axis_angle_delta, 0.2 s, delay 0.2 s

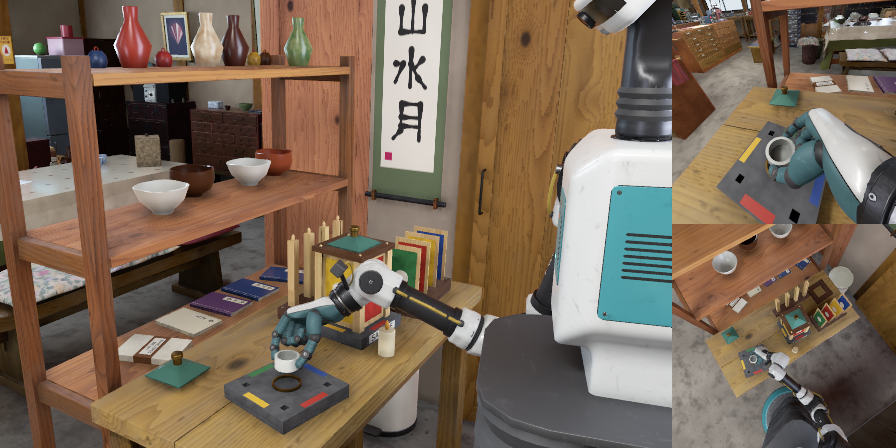R 520 -187 81, 18 62 -76, 96 -28 0, 27, tips 15 17 124, 16 74 125, 6 45 63, -11 43 55, -22 42 51. Base. Camera 134 771 640, 28 -92 -27, -96 -30 1

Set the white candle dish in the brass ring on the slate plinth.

position: -0.1 0.4 -1.4; rotation: 0.04 0.03 1.00 1.5; gripper: 1.2; thumb: 0.2 1.8 -0.3; index: 0.2 -1.6 -0.4; middle: 0.0 0.0 0.0; ring: 0.0 0.0 0.0; little: 0.0 0.0 0.0
base: 0.0 0.0 0.0
